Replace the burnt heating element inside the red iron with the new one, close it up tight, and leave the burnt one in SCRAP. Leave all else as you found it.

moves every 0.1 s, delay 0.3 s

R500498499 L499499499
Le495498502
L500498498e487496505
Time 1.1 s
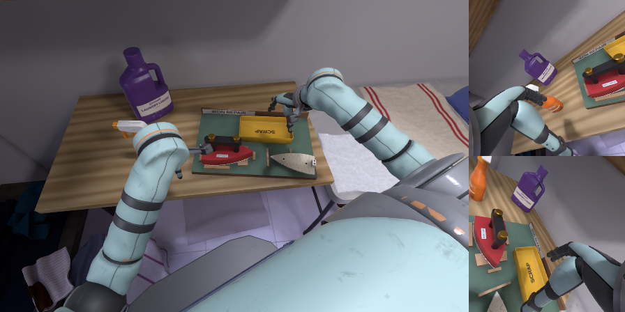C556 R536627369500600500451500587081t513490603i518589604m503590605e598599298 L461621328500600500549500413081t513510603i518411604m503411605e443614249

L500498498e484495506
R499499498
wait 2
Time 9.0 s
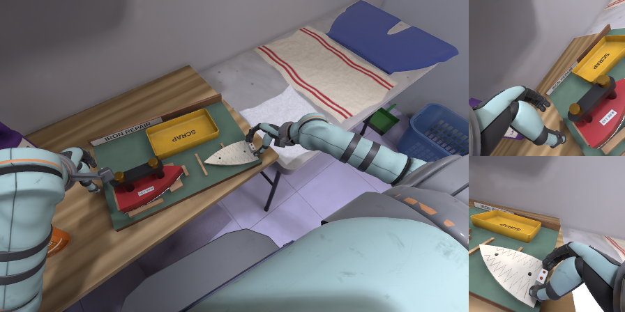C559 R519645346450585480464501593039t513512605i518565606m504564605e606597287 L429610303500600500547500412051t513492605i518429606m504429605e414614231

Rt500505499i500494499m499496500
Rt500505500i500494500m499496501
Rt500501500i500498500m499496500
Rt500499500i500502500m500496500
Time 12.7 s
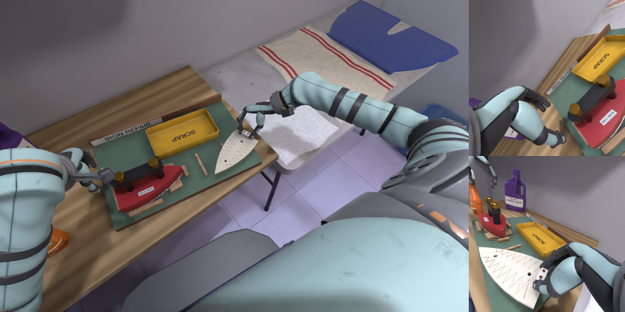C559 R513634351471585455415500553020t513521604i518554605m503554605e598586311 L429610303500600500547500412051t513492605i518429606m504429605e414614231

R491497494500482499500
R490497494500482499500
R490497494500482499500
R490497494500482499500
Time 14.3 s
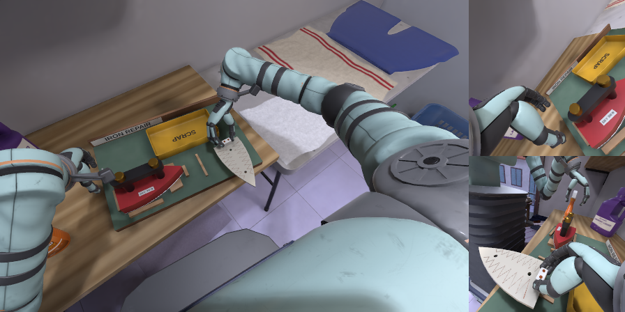C559 R498633343531584456415504447020t513521604i518554605m503554605e559585332 L429610302500600500547500412051t513492605i518429606m504429605e414614231

R490497492501483499500
R490498492501483499500
R490498492501482499500
R491498492500482499500
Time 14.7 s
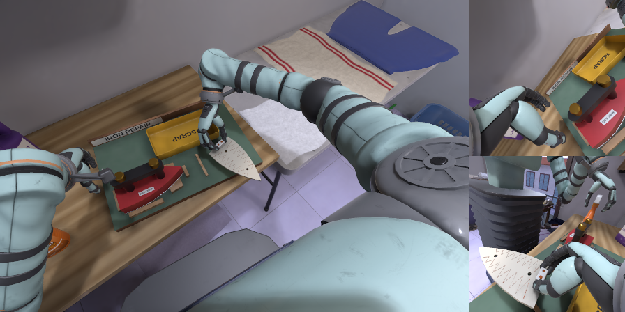C559 R493633340542585468433505426020t513521604i518554605m503554605e547583334 L429610302500600500547500412051t513492605i518429606m504429605e414614231

R491499493500482500500
R492499493500482500500
R493499494500482500500
R493499494500482500500
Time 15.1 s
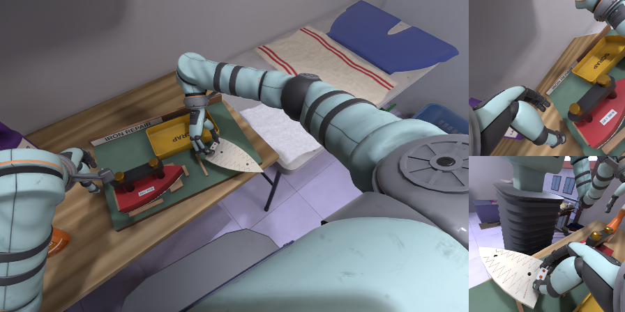C559 R489633337551584481456506410020t513521604i518554605m503554605e537581333 L429610302500600500547500412051t513492605i518429606m504429605e414614231

R494499494500482500500
R495500494500482500500e481491497
R496501493499482500500e483490498
R497501493499482501500e485492497
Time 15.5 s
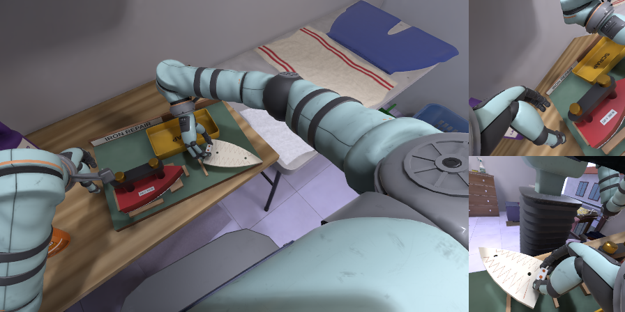C559 R486633336554584496482506402020t513521604i518554605m503554605e527579332 L429610302500600500547500412051t513492605i518429606m504429605e414614231

R498501493499482501500e488494497
R499501493498482501500e489495497
R501503493497483501500e491495498
R502503493497483501500e492494499
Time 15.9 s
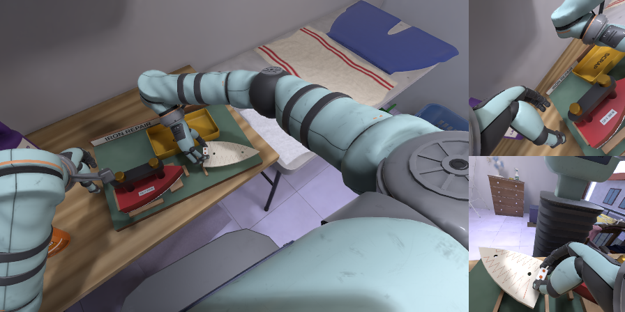C559 R484635334552585510510505401020t513521604i518554605m503554605e521576331 L429610302500600500547500412051t513492605i518429606m504429605e414614231

R501502493498485501500e494497498
R501501494498488501500e495498499
hold
R501499498500498500500
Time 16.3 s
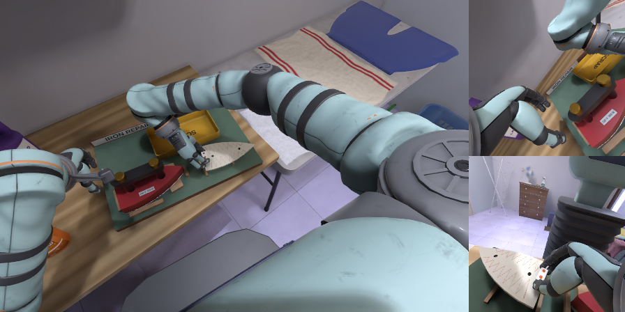C559 R483637331547586520537502407020t513521604i518554605m503554605e517573330 L429610302500600500547500412051t513492605i518429606m504429605e414614231

Rt501522492i499485494m501494498
hold
hold
hold
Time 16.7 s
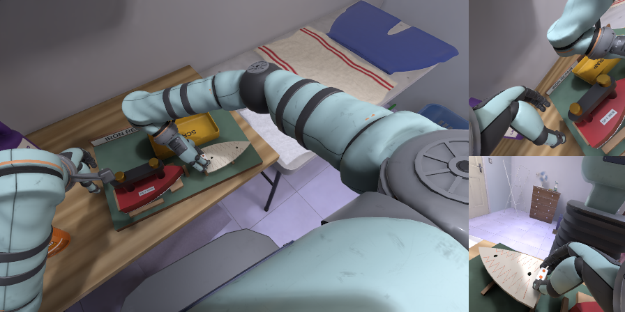C559 R483637330543587524547500412020t513521604i518554605m503554605e517573330 L429610302500600500547500412051t513492605i518429606m504429605e414614231

R501498500
hold
hold
hold
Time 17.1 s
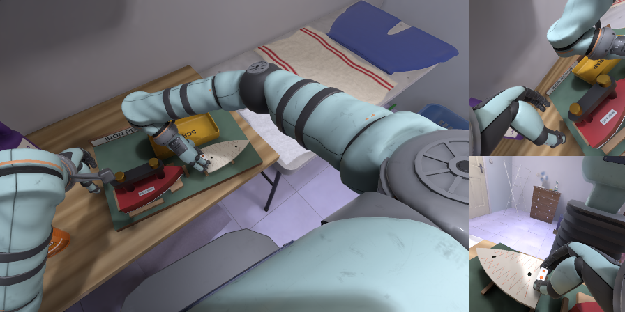C559 R483637330543587524547500412020t512521604i517554605m504554605e517573330 L429610302500600500547500412051t513492605i518429606m504429605e414614231

R500503498500502499500
R499507497499503499500
R498509496499503500500
R498509496
